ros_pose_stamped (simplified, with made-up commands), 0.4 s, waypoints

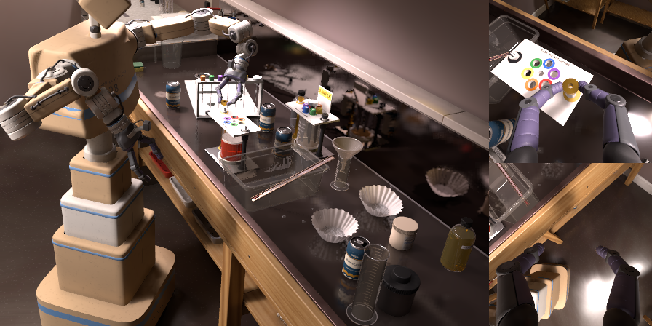R 414 -420 249, 54 17 -82, 3 -98 -18, 84, tips 0 -51 146, 0 50 146. L 453 177 218, -14 -70 -70, -98 19 0, 19, tips 0 18 145, 0 -17 145. Base. Camera 970 -1657 1059, -19 84 -50, 96 26 7
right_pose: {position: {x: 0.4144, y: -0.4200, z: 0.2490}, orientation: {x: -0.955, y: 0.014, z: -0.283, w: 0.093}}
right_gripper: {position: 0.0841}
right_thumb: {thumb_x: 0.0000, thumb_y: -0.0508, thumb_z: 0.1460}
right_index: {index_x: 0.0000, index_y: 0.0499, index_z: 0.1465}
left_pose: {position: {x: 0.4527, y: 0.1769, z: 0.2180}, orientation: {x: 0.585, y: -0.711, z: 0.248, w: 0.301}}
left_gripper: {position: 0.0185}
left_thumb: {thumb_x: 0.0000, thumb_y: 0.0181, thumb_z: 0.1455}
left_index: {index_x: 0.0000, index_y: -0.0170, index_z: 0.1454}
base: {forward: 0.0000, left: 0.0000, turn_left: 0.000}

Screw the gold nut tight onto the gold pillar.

right_pose: {position: {x: 0.4143, y: -0.4199, z: 0.2490}, orientation: {x: -0.955, y: 0.014, z: -0.282, w: 0.092}}
right_gripper: {position: 0.0844}
right_index: {index_x: 0.0000, index_y: 0.0501, index_z: 0.1465}
left_pose: {position: {x: 0.4532, y: 0.1813, z: 0.2099}, orientation: {x: 0.585, y: -0.711, z: 0.247, w: 0.301}}
left_gripper: {position: 0.0038}
left_thumb: {thumb_x: 0.0000, thumb_y: -0.0033, thumb_z: 0.1358}
left_index: {index_x: 0.0000, index_y: 0.0115, index_z: 0.1318}
